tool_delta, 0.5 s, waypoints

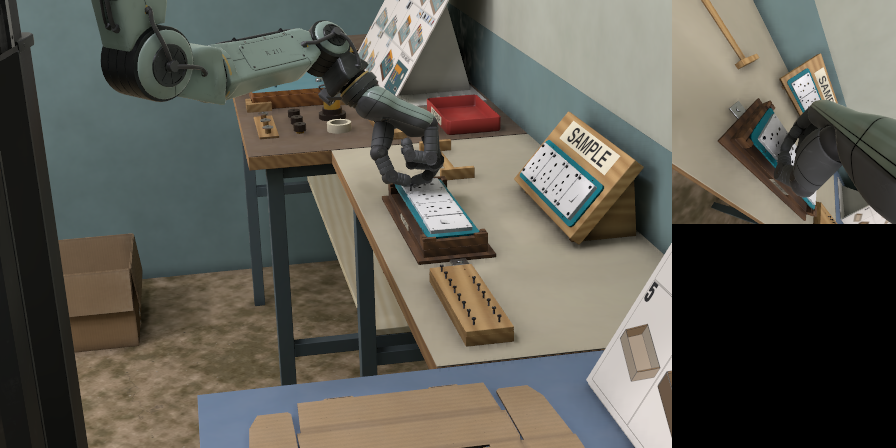R 96 572 1654, 6 90 -43, 99 0 14, 0, tips 22 47 129, 25 65 131, 8 53 85, -14 49 75. Base. Camera 619, -2 36 93, 100 4 0

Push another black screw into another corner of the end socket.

R500500501500500500500t500497500i499504500m500500501r500500500 B500500500
